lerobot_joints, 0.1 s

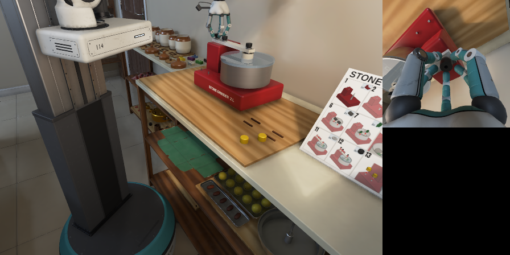R joints -73 47 73 0 60 12, 253 631 1109, 0 0 -100, 49 87 0, 39, tips 0 -27 147, 26 -9 147, 16 22 147, -16 22 147, -26 -9 147. Torso joints 854. Base. Camera 755 -560 1347, -41 75 -53, 88 48 0
{"j1.pos": -73.0, "j2.pos": 47.2, "j3.pos": 72.9, "j4.pos": 0.0, "j5.pos": 59.5, "j6.pos": 12.4, "grip.pos": 25, "thumb_x.pos": 0.0, "thumb_y.pos": -27.2, "thumb_z.pos": 146.9, "index_x.pos": 26.4, "index_y.pos": -8.6, "index_z.pos": 146.7, "middle_x.pos": 16.3, "middle_y.pos": 22.0, "middle_z.pos": 146.8, "ring_x.pos": -16.1, "ring_y.pos": 22.5, "ring_z.pos": 146.9, "little_x.pos": -25.9, "little_y.pos": -8.6, "little_z.pos": 146.6, "t1.pos": 853.7, "forward.pos": 0.0, "left.pos": 0.0, "turn_left.pos": 0.0}

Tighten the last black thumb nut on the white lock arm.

{"j1.pos": -73.0, "j2.pos": 47.4, "j3.pos": 72.8, "j4.pos": 0.1, "j5.pos": 59.5, "j6.pos": -14.6, "grip.pos": 25, "thumb_x.pos": 0.0, "thumb_y.pos": -27.2, "thumb_z.pos": 146.9, "index_x.pos": 26.9, "index_y.pos": -8.7, "index_z.pos": 146.3, "middle_x.pos": 16.5, "middle_y.pos": 22.2, "middle_z.pos": 146.1, "ring_x.pos": -16.2, "ring_y.pos": 21.8, "ring_z.pos": 146.3, "little_x.pos": -26.1, "little_y.pos": -8.6, "little_z.pos": 146.6, "t1.pos": 853.7, "forward.pos": 0.0, "left.pos": 0.0, "turn_left.pos": 0.0}
